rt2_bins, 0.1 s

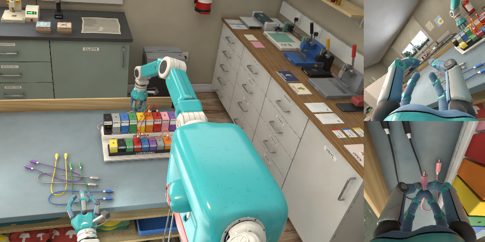R 129 -828 81, 9 1 -100, 64 77 7, 6, tips 0 -14 123, 14 0 122, 0 5 119, -7 0 120. L 417 -154 184, 7 -96 26, -100 -7 0, 31, tips 0 22 123, 22 0 123, 0 -22 123, -22 0 123. Base. Camera 410 736 1123, -27 -78 -56, -96 24 12

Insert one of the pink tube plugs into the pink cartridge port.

0 128 128 136 128 128 128 255 128 128 128 128 128 128 128 128 128 128 128 128 128 128 128 128 128 128 193 128 128 128 128 128 128 128 128 128 128 128 128 128 128 128
